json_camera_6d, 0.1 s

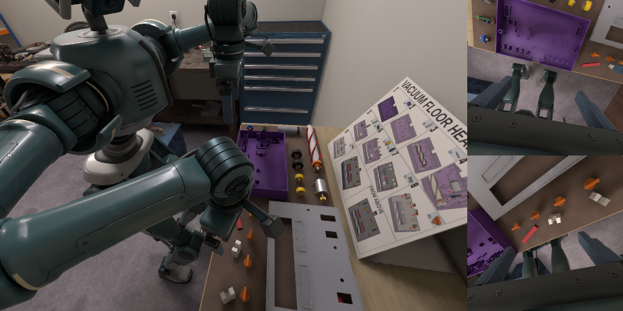R -4 138 434, 4 59 81, -44 74 -52, 110. L -5 -129 539, 4 75 66, -13 66 -74, 110. Base. Camera 507, -4 -75 -66
{"right": {"position": [-0.004, 0.138, 0.434], "rotation": [0.898, 0.330, -0.291, -0.437, 0.736, -0.517], "gripper": 0.110}, "left": {"position": [-0.005, -0.129, 0.539], "rotation": [0.990, 0.061, -0.126, -0.135, 0.661, -0.738], "gripper": 0.110}, "base": [0.000, 0.000, 0.000]}

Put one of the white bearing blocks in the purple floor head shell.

{"right": {"position": [0.000, 0.139, 0.431], "rotation": [0.901, 0.310, -0.304, -0.432, 0.702, -0.566], "gripper": 0.110}, "left": {"position": [-0.005, -0.129, 0.539], "rotation": [0.990, 0.061, -0.127, -0.135, 0.661, -0.738], "gripper": 0.110}, "base": [0.000, 0.000, 0.000]}
